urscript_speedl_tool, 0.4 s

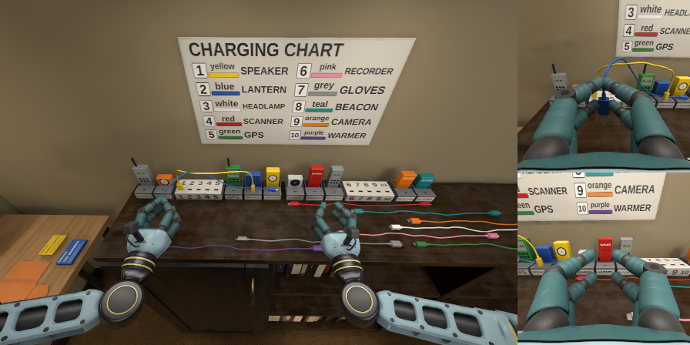R 192 458 338, 0 0 100, 100 0 0, 20, tips 19 -19 131, 19 18 131, -19 19 131, -19 -18 131. L -243 427 330, 1 0 100, 100 0 -1, 0, tips 19 3 131, 19 -6 132, -19 -13 130, -19 13 130. Base. Head 0 43. Camera 577, 0 68 73, 100 0 0

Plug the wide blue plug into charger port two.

speedl(in_tool([-0.001, 0.002, -0.001, 0.00, 0.00, 0.00]), a=5) # right
rq_move(209) # right
set_thumb([0.000, 0.000, 0.000]) # right
set_index([0.000, 0.000, 0.000]) # right
set_middle([0.000, 0.000, 0.000]) # right
set_ring([0.000, 0.000, 0.000]) # right
speedl(in_tool([0.025, 0.002, 0.004, 0.00, 0.00, 0.00]), a=5) # left
rq_move(255) # left
set_thumb([0.000, 0.000, 0.000]) # left
set_index([0.000, 0.000, 0.000]) # left
set_middle([0.000, 0.000, 0.000]) # left
set_ring([0.000, 0.000, 0.000]) # left
set_base([0.000, 0.000, 0.000])
set_head([0.00, 0.00])
